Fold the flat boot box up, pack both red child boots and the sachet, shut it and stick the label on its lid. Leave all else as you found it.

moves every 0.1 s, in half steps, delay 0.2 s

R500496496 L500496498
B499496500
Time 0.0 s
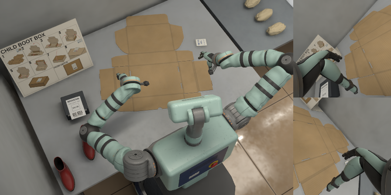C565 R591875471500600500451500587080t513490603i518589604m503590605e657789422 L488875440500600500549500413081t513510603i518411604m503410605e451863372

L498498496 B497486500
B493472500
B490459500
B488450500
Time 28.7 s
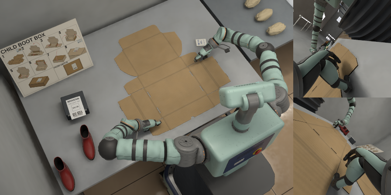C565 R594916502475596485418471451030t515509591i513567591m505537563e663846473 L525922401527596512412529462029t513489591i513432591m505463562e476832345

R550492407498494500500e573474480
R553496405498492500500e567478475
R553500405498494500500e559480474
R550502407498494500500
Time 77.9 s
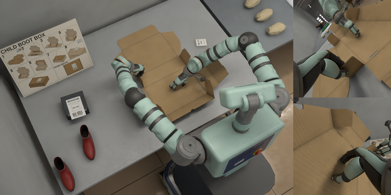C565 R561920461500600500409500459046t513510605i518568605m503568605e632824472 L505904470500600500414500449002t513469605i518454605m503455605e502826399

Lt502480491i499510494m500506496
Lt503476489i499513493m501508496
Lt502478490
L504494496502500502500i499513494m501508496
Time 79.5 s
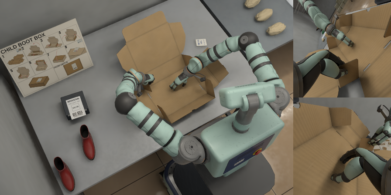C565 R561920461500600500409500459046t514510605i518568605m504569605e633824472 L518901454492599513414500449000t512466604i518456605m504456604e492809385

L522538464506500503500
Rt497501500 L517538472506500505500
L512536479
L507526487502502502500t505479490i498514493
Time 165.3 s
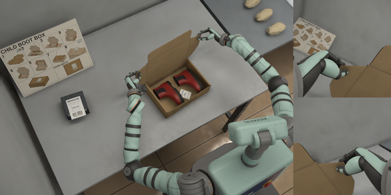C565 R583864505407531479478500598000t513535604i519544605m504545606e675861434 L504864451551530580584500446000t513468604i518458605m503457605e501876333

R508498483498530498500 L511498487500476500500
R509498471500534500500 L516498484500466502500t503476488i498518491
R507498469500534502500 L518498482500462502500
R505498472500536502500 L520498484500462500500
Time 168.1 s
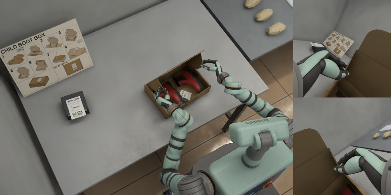C565 R587872469410529533535499594007t518531606i518552607m503549607e678894406 L534872433502530595600502497008t513472605i518451607m503453606e542903332

R520554482496482498500e557488480 L511550475498518498500t503484495
R520556486498482498500e554484484 L509552477498520498500
R515544488498484500500t500509497i500494498m500496498e542486488 L506540481498518498500
R505524492t502500500i500501500m500501500e520492498 L505520490
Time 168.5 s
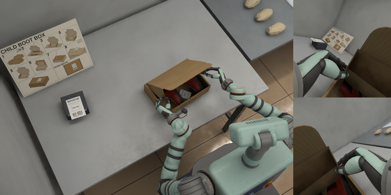C565 R593883463408530524525499597007t514529606i518551607m504548607e689894400 L537884425511530595599501488008t511474605i518453607m504454606e539905319

Rt502500500i500502500e506494505
Rt502499500i500503500m500502500
Rt501498500i500503500m500503500 Lt505483495i499511496
Rt500497500i500503500m500503500
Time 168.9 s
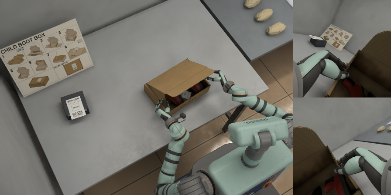C565 R595888462407530520521500598010t515528606i518552607m504549607e695893398 L537888424516530594599500483008t511474605i518454606m504454606e536906313

Rt499493499i499507499m500508499
Rt498494498i499507498m500509498
Rt497496499 L504500500
Rt498499499m500504498
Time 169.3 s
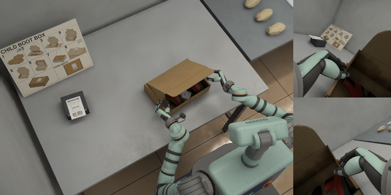C565 R594888462407530519520500598017t516525606i518556606m504553607e695892399 L537888423516530594599500483008t512474606i518455606m504455605e536905313

R511498491i500499500m500499500
R528496479i500497501m500497501
R545494479500500498500t499493500i500503501m500504501
R553492490500498498500
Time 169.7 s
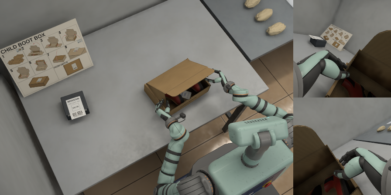C565 R596888461407530519520500598025t513522604i517560605m504559605e696892398 L537888424516530594599500483007t512475606i518455606m504455605e536905313

R548478503501492494500 Lm500503499
R531458513503486488500 Lt504482495
R512442517506480483500t500499500e544396571
R498430520506474479500
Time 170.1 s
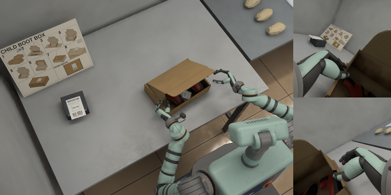C565 R606886459407533516517499599035t513516605i517563606m504563606e707886396 L537888424516530594599500483007t512475606i518455606m504455605e536905313

R492424519505472476500
R492422519507472477500
R492420519507472477500
R492420521507472477500
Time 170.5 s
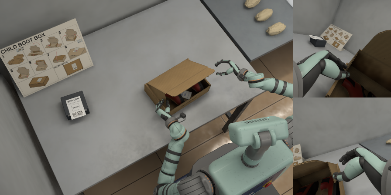C565 R606871464412548499496493600036t512515605i517564606m504564606e714859413 L538888424516531594598500483007t513475606i518455606m504456605e536906313

R492422521507474477500
R490422519507476477500
R477432508507476477500t500495500i500505500m500505500
R459450489509478475500t500490500i500510500m500510500
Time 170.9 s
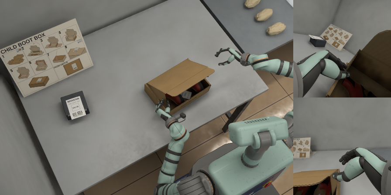C565 R604855469424564486475491596036t512515605i517564606m504564606e712830421 L538888424517531594598500483007t513475606i518455606m504456605e536906313

R439472473511484471500
R424488461515490469500
R414498454517492470500
R411500452518492468500
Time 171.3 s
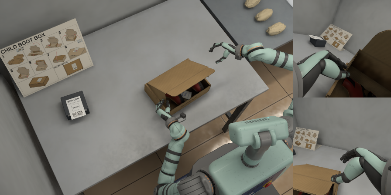C565 R597847467439577481460491591052t512508605i517572606m504572606e702826428 L538888424517531594598500482007t513475606i518455606m504456605e536906313

R410502454518492468500
R412502454518492468500
R415502452517494470500
R417504453517494472500
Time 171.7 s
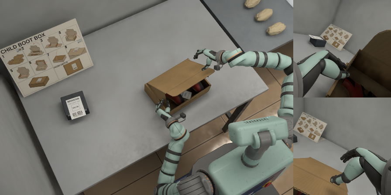C565 R576848456463592490451490587056t512505605i517574606m504574605e680825439 L538888424517531594598500482007t513475606i518455606m504456605e536906313

R432504460515494475500
R453500473510496483500
R473498485507498491500
R491498493
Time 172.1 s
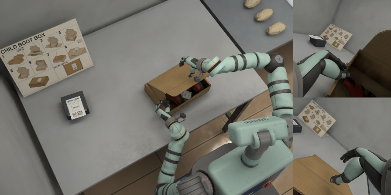C565 R560850447483599501446490583056t512505605i517574606m504574605e656820441 L538888424517531594598500482007t513475606i518455606m504456605e536906313

hold
hold
hold
R496508481502498502500
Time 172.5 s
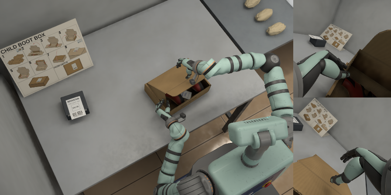C565 R558850446486599503445490583056t512505605i517574606m504574605e650819440 L538888424517531594598500482007t513475606i518455606m504456605e536906313

R492520465506498505500
R492522461506500505500 Lt503482494i499509497m500501499
R494522461506500503500 Lt502486496i499507498
R498522468504498502500 Lt501495499i500502499m500501500
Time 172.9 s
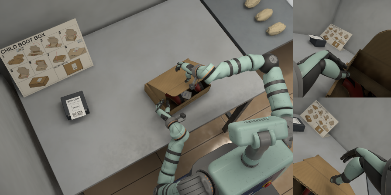C565 R556853442483598505444486582056t512505605i517574606m504574605e649820440 L538888424517531594598500482007t513475606i518455606m504456605e536906313

R503520476 L502498496t500501500i499500500m500499500
R506512487 L506498479t500502500i500499500
R505502492500500500500 L510496461t500499500i499500500m500499500e498502468
L499496450t500501500i500499500m500499500e487498454
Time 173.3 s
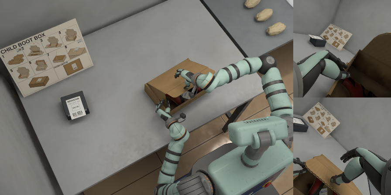C565 R556858436482598507444484581055t512506605i517574606m504574605e647822440 L538888423517531594598500482009t513477606i518454607m504455605e536906313

L484498448500504500500t500502499i500492500m500495500
R500498498 L478504465500512500500t500506499i500486500m500489500
Rt500498500 L479508490500520500500t499510499i500484500m500488500
L485512512500526500500i500485499m500486500
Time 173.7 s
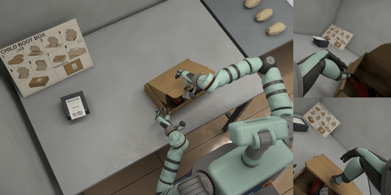C565 R556858436482598507444484581055t512506605i517574606m504574605e648822440 L537889413520531593598500479013t513477605i518453606m504452605e533905303

L489516527500532500500t500505499i500491499e419458505
Rt501498500 L489516531500536500500t500501499e416450513
Rt501498500 L489516531500534500500t500499500i500499500e426448518
L492514533500530500500e443454528
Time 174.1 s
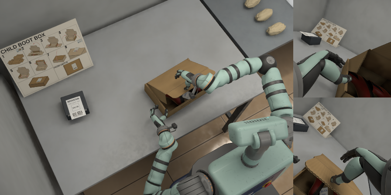C565 R556858436482598507444484581055t512506605i517574606m504574605e648822440 L534892416539531587591500459036t513486604i518437605m503438605e519898300

Rt501498500 L498514538500524502500e460464536
L506514541500514502500e483484542
L512512542e503500545
L511512531e510506535
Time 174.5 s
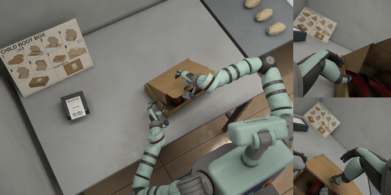C565 R556858436482598507444484581056t513505605i517574606m504574605e648822440 L533896424556531577581500441036t513485605i518436605m503436605e506889305

R502498496 L506510519500500500500
R507508489506500503500 L503506508
R512518481509500507500 L504502502
R516522480509500507500
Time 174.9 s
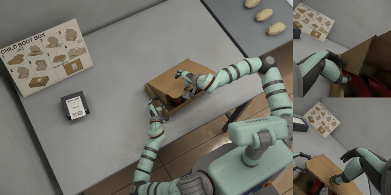C565 R556858436482598507444484581056t513505605i517574606m504574605e647822440 L534899430557531576580500440036t513485605i518437605m504437605e508890312

R516526482509500507500 Lm499498501
R514532483t499497499
R511538487 Li501500500m498498502
R504544496 Lt505498500
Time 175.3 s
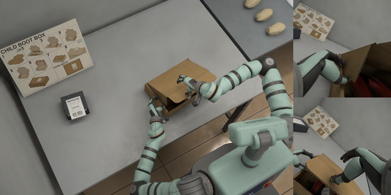C565 R559864431477596514445475580055t514506605i517574606m504574605e649826441 L534899430556531577580501441037t510486605i517436605m505437604e508890312

R497550508 Lt507498500m498497502
R490546519 Lt509497500m497497501
R485542527 Lt509497500
R485536529t499502501 Lt509497500i500502499
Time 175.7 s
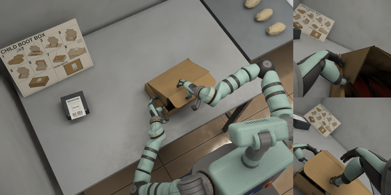C565 R559873431477596514445475580059t513502604i517574606m504574605e649832441 L534899430556531577580501441038t508486604i518435606m505437606e508890312

R483530528t499504501e492516497 L502500500498504498500t508498500i500503499
R483524528e488512497 L500502500498516498500t507498500
R485520529t500507501m500499500e494510499 L496502500498530500500i500503500
R490512519t501512501i500497500m500497500e494510499 L496502500498536500500i500504500m497499500
